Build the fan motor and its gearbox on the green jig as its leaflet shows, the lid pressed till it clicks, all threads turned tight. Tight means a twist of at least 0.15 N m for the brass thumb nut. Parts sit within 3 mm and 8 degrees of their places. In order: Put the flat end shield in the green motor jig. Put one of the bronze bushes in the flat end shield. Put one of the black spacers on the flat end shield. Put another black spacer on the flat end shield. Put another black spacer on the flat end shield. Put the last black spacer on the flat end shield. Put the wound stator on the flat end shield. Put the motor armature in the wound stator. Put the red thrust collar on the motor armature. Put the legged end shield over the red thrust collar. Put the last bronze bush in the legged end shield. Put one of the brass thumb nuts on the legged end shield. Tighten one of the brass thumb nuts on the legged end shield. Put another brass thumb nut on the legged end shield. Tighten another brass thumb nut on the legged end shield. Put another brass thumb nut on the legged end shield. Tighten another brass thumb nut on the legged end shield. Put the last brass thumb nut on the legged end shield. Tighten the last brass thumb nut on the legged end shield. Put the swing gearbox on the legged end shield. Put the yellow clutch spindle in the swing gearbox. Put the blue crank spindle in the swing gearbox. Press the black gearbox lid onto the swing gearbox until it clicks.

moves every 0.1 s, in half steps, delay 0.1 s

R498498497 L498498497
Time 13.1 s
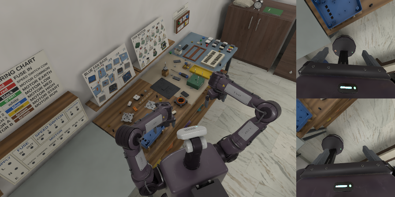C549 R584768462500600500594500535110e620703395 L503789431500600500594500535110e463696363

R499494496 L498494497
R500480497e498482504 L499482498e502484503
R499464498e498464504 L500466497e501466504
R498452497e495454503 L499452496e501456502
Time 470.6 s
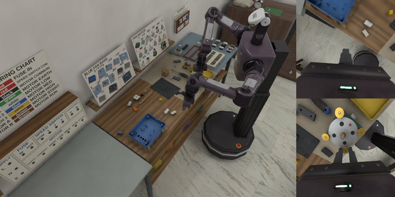C549 R585828588500600500600500497019e608716645 L540805481480598496521508597000e614730442

R502500499500608500500
R500500500498608501500e496524512
R500500500498608501500
R500500500500608500500
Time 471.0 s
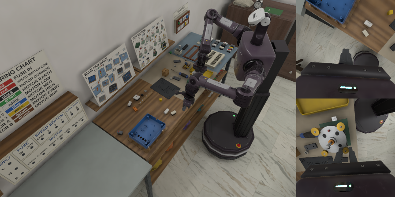C549 R585828588500600500558500418019e608722649 L540805481480598496521508597000e614730442

R500500500500608500500
R501500502500608500500e496522505
R501500502500608500500
R501500502501608502500
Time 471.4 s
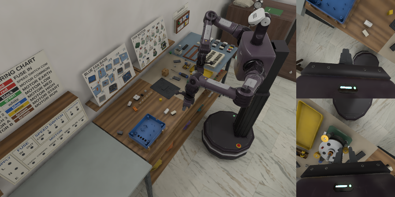C549 R585828588501600500490500401019e607726651 L540805481480598496521508597000e614730442

R501500502501608502500e496522505
R501500502500608500500
R501500502500608500500e499500498
R501500502500610500500e499494496
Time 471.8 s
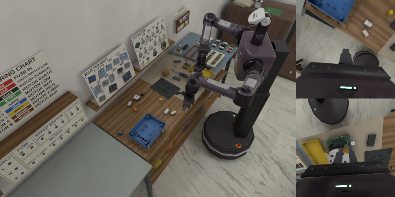C549 R585828588500600500420500440019e607731653 L540805481480598496521508597000e614730442

R501500502500608500500
R501500502500608500500e499500498
R501500502500608500500e498496494
R501500502500608500500
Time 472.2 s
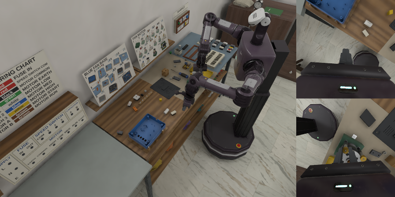C549 R585828588500600500404500527019e607731652 L540805481480598496521508597000e614730442

R501500502500608500500e499500498
R501500502500608500500e499492496
R501500502500608500500
R503500500500602500500e498518504
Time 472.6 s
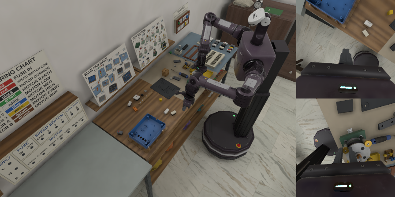C549 R585828588500600500446500584019e607731653 L540805481480598496521508597000e614730442

R503500500500592500500
R503502500500578500500e497548510
R503502500500548500500
Re499524506
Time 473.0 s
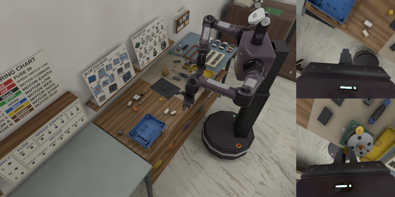C549 R585828588500600500509500600019e607739655 L540805481480598496521508597000e614730442

hold
hold
R503500500500500500510
hold
hold
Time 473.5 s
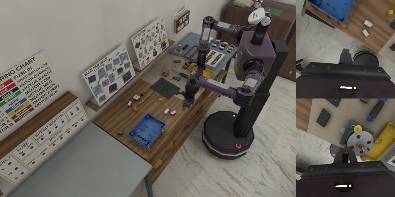C549 R585828588500600500511500599019e607740655 L540805481480598496521508597000e614729442

hold
R502500503500490500500
R504500502498452501500e501458492
R502500503498412501500e502434482
